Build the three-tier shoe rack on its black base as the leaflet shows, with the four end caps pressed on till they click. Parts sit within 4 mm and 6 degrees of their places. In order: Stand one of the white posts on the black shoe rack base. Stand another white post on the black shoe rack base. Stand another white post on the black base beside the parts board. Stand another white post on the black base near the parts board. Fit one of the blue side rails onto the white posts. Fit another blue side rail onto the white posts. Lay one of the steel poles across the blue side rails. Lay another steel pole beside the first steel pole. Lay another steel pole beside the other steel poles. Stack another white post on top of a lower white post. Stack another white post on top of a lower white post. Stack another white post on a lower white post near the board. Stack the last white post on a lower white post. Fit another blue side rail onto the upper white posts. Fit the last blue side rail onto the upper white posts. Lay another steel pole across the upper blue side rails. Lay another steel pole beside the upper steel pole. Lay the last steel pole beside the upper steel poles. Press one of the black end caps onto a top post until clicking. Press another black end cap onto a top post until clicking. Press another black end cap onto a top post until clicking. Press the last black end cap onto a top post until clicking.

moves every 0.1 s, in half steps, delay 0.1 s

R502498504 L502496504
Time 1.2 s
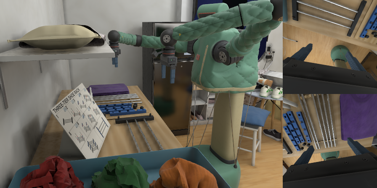C517 R453578680500600500472500596110e495539799 L538573544500600500472500596110e656483510

B500502500
B500507500
L503498499 B500514500
R502496497 B501522500
B501529500
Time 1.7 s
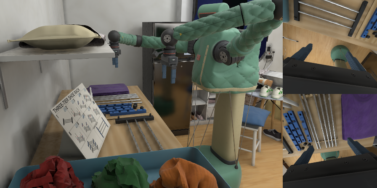C517 R454578676500600500472500596110e496539793 L539573540500600500472500596110e657483504

B501536500
B501542500
B501546501
B501551501
B501554500
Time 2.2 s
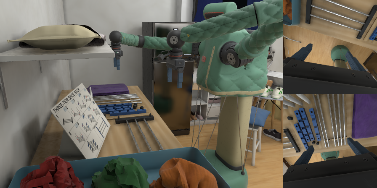C517 R459578655500600500472500596110e501539776 L545573520500600500472500596110e662483488

B502555500
B502557501
B501558501
B501557501
B501557501
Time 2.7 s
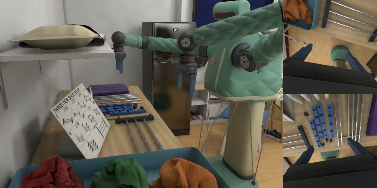C517 R468578622500600500472500596110e510539741 L554573486500600500472500596110e671483452

B501554500
B502550500
B502546501
B501541501
B501536500
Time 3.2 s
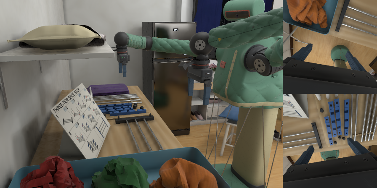C517 R474578598500600500472500596110e515539719 L560573463500600500472500596110e677482431

B501530500
B500522500
B500515500
B500508500
hold
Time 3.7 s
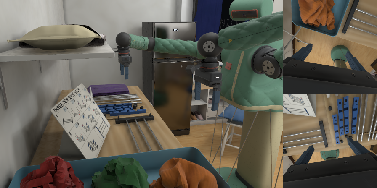C517 R477578586500600500472500596110e519539706 L563573450500600500472500596110e681482417

hold
hold
hold
R503498499500500500460
R497504501500500500460 L512498493
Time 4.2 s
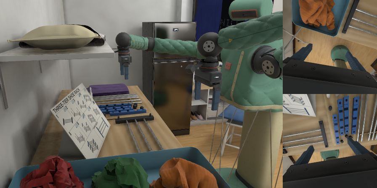C517 R477578586500600500472500596110e519539704 L563573450500600500472500596110e681483416

R488514504500500500460 L522496486
R476528503499500502460 L539496468500498500500
R466540503499502504460 L553494454500494500500
R460548502499502509476 L562496448500490500500
R454546500497502512500 L562496448498486499500
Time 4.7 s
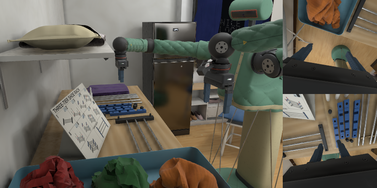C517 R470587586497600500473499596042e519543703 L574573441500600501468499595110e696494412

R448546501495502514500 L562496448498486499500
R441544501495504514500 L556496454498490499500e551558489
R437540500497504515500 L550496459498494499500e539520503
R426536498496502517500 L543496466498496499500e529482515
R413530496495504518500 L534494475e518480512
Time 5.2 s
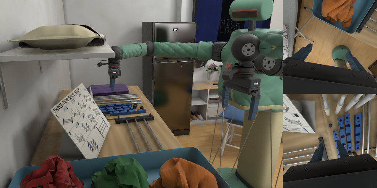C517 R455598585486599497475499597042e518548702 L586573429499600501461499592110e710505411

R416518496494504515500 L521496488
R427508494496502509500
R449502497498500506500
R468500497
R484498501
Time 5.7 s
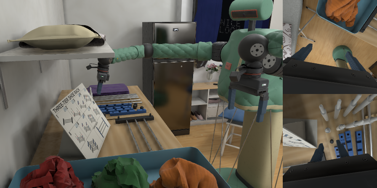C517 R436603584477597495477500597042e516551696 L589573426500600500460500592110e715502413

hold
hold
hold
hold
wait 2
L505494503
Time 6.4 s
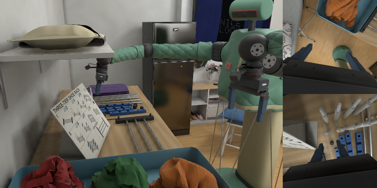C517 R435603584476597495477500597042e515551695 L589573426500600500460500592110e715502413

R502494504 L507492505
hold
hold
hold
R497506498
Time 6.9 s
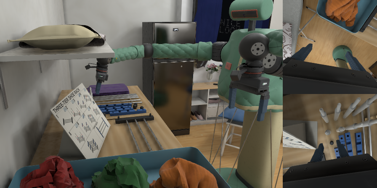C517 R435602584476597495477500597042e515551695 L590573426500600500460500592110e716502414

R491518496
R476534493
R462544491
R461544490
R467538495
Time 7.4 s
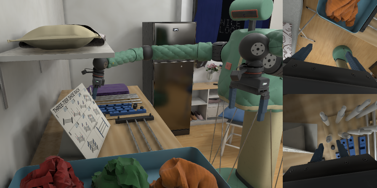C517 R427612581477597495477500597042e513555689 L590573426500600500460500592110e716502414

R483534500
R496530502
R501524503
R502520501
R503512502
